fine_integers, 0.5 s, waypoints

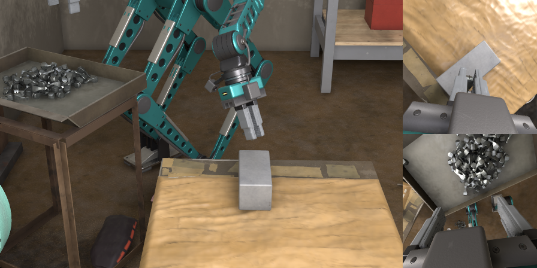R 445 84 366, 0 0 -100, 0 -100 0, 94. L 317 660 154, 3 45 -89, 100 -7 0, 14. Camera 1297 1568 838, -59 -66 -46, -74 67 -1
44496,8383,36584,31412,-12,-5,9400,31691,66014,15369,-20350,-18936,-4875,1418

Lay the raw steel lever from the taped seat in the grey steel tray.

44499,8373,36595,31413,-16,0,9400,35281,57394,21370,-23645,-15457,-5734,0
